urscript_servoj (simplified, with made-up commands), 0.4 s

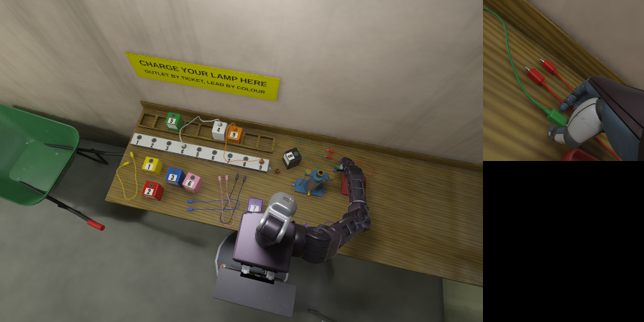R joints 34 43 -44 58 55 -35 12, 565 -349 15, 0 9 -100, 100 -9 0, 17, tips 13 19 104, 13 60 105, 6 37 62, -8 34 56, -18 33 50. Torso joints 814. Base. Camera -49 38 1387, 36 10 -93, 22 -97 -1
servoj([0.5950, 0.7518, -0.7621, 1.0063, 0.9528, -0.6072, 0.2069])
rq_move(202)
set_thumb([0.013, 0.019, 0.104])
set_index([0.013, 0.060, 0.105])
set_middle([0.006, 0.037, 0.062])
set_ring([-0.008, 0.034, 0.056])
set_little([-0.018, 0.033, 0.050])
set_torso([0.814])
set_base([0.000, 0.000, 0.0000])

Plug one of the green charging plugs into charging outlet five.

servoj([0.5985, 0.7412, -0.7640, 0.9868, 0.9564, -0.5980, 0.1955])
rq_move(214)
set_thumb([0.013, 0.023, 0.104])
set_index([0.013, 0.055, 0.105])
set_ring([-0.008, 0.034, 0.055])
set_little([-0.017, 0.033, 0.050])
